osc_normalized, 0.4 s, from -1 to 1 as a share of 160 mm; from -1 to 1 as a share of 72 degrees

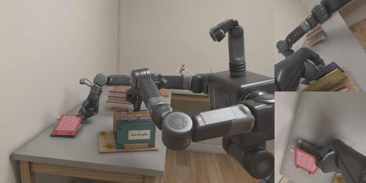R 730 -272 53, 50 80 -35, -8 -36 -93, 1, tips 16 36 124, 24 53 126, 6 52 125, -10 42 56, -22 41 51. L 455 -164 124, 0 -16 -99, -3 99 -16, 1, tips 15 -39 125, 24 -55 125, 7 -54 126, -10 -40 66, -21 -39 60. Base. Camera 633 942 477, -15 -96 -23, -99 15 4

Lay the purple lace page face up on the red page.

[-0.008, -0.015, -0.027, -0.121, 0.079, 0.001, 0.39, -0.001, -0.078, 0.006, 0.001, 0.094, -0.001, 0.000, 0.102, 0.004, 0.001, -0.007, 0.034, 0.001, -0.009, 0.029, 0.000, 0.000, 0.000, 0.000, 0.000, 0.000, 0.99, 0.028, -0.195, -0.113, -0.023, 0.083, -0.047, -0.009, 0.087, -0.062, 0.000, -0.003, -0.015, 0.002, 0.000, -0.016, 0.000, 0.000, 0.000]
